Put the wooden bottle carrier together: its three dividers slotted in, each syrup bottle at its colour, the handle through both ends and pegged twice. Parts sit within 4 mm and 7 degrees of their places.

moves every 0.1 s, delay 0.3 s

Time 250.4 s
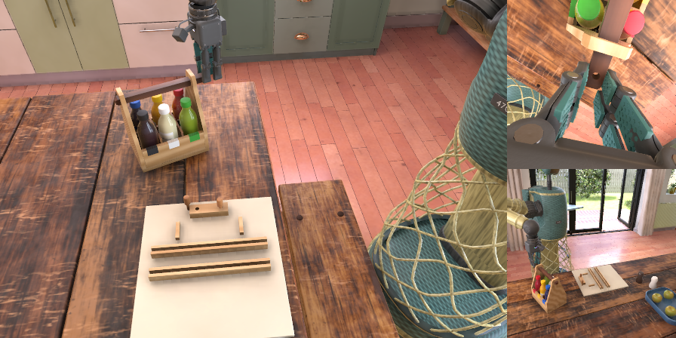C545 R467634471501600501455500589019e542546559

R499499499
hold
hold
R500500499500500500513
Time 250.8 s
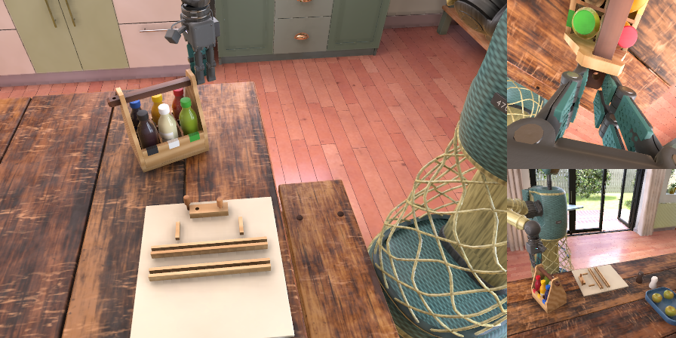C545 R464634470501600501455500589019e540546557

hold
R501499499
hold
R501498500
R500494500
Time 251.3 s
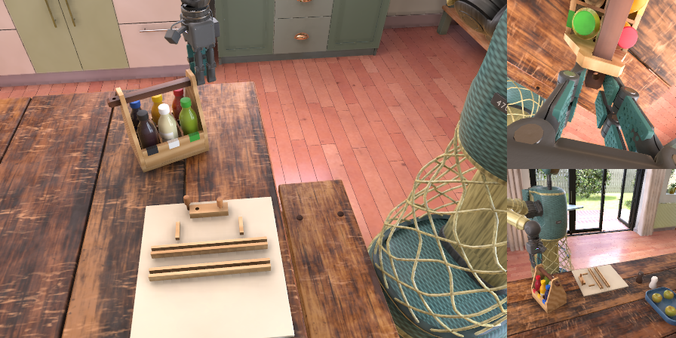C545 R464635470501600501455500589032e540546557

R500487499
R501476497
R502467492500500500496
R503470481e498487488
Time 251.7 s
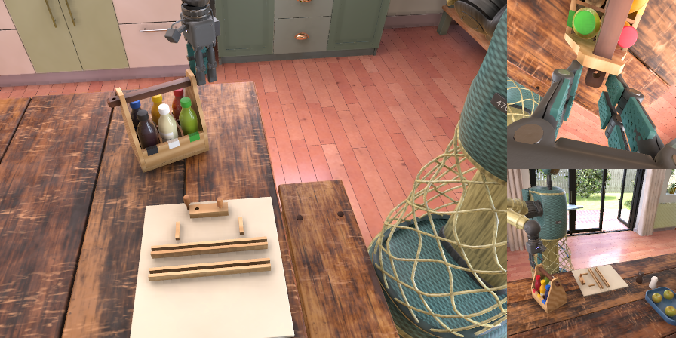C545 R464633470501600501455500589032e541545557

R504480469e492488480
R504496458e486489471
R505509452e482490465
R506519450e480494463
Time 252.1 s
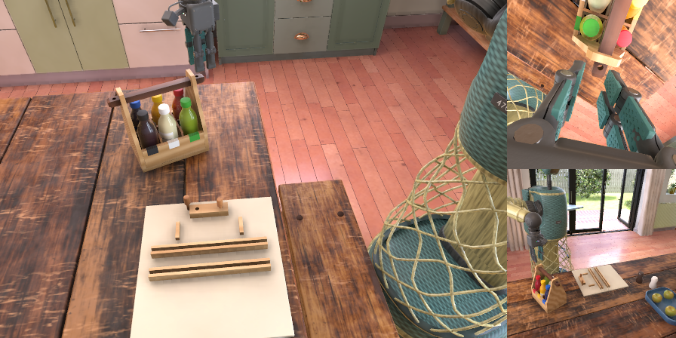C545 R465621465501600500455500589028e540540553

R506523451e480498463
R506527453e481501463
R505528454499500501500e482502463
R506528454e482504462
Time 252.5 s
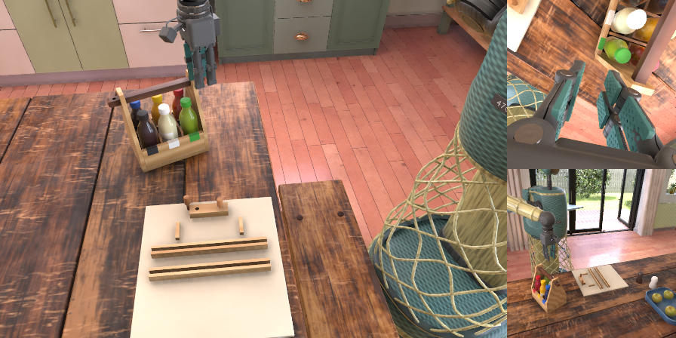C545 R467626445501600501455499589028e532537537

R506527454e482506461
R506528453e483508459
R505528454e484509458
R506529455e486510458
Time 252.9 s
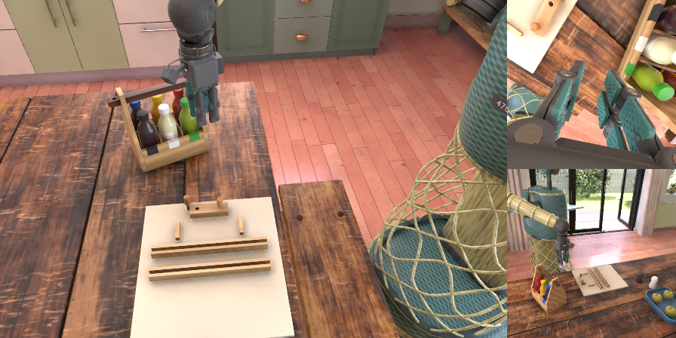C545 R469637425500600501455499589028e524538520

R506529456e487512459
R505530463e489513464
R503529473e491514473
R501523485
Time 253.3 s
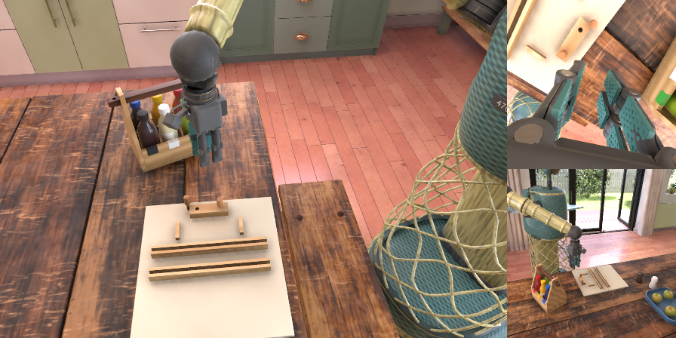C545 R471649406500600501455499589028e517543501

R500515494
R500507498
hold
hold
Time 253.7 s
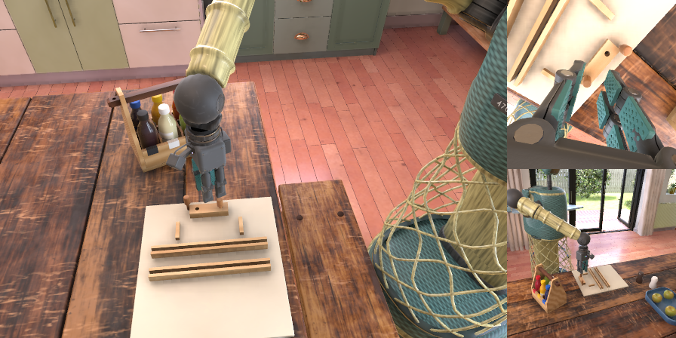C545 R472660396500600501455499589028e515547492

hold
hold
hold
hold
R500500501
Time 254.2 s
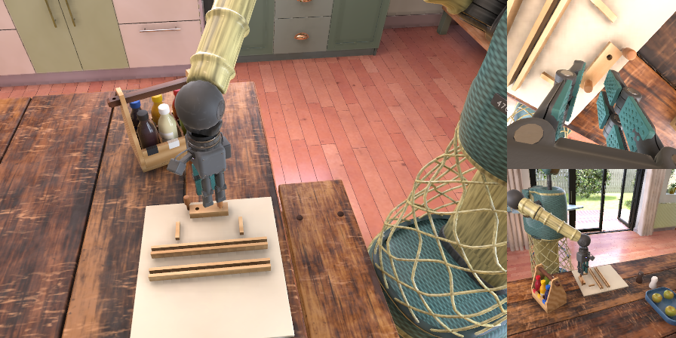C545 R472662395500600501455500589028e514547492

hold
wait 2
R501504499
R501509499
R500517500
